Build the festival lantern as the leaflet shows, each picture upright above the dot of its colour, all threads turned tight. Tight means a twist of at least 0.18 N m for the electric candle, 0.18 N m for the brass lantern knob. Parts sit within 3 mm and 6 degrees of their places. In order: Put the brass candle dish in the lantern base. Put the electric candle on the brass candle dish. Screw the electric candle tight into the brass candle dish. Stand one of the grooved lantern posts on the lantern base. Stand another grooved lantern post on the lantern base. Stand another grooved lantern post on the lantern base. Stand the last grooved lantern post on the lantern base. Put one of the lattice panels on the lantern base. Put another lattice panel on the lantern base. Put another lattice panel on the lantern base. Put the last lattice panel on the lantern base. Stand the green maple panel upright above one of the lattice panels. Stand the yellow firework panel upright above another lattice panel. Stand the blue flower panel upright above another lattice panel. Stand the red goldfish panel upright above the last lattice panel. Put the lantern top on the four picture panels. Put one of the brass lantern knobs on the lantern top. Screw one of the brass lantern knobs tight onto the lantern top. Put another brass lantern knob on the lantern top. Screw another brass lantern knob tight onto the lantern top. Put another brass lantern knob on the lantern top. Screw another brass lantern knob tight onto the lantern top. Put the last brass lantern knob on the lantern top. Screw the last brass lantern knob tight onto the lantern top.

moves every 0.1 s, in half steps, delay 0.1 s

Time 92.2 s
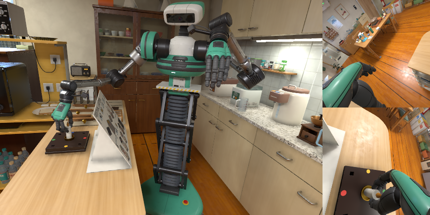C519 R382610464503595531471530409021t515529624i524565625m505565625r490542556l478542551e426556544 L541528403500600499524501597096t515512623i521394624m504394625r487393622l472396602e607530462

R504496499502462499500t500499500i500501500m500501500r500499500
R506498501502440499500t500499500i500501500m500502500r500499500
R506498501502414499500t500498500i500502500m500502500
R504498502499394498500t500498500i500503500m500503500
R503498505499382498500t500495500i500506500m500505500r500500501l500499501
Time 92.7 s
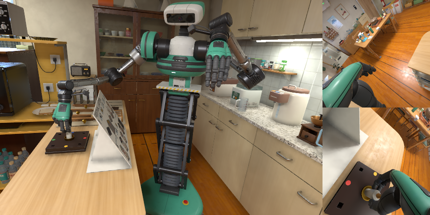C519 R382609464487595530519532407026t516526625i524567625m505567625r490541556l478542551e424554543 L541528404500600499524501597096t515512623i521394624m504394625r487393622l472396602e607530462

R503500505499380498500t499495500r500500502l500500503
R503500505501380497500m501503500r500499506l501498505
R502500506501380497500t500499500r500499505l500499503
R502498506500380500500l501498504
R501498504500384500500r500500502
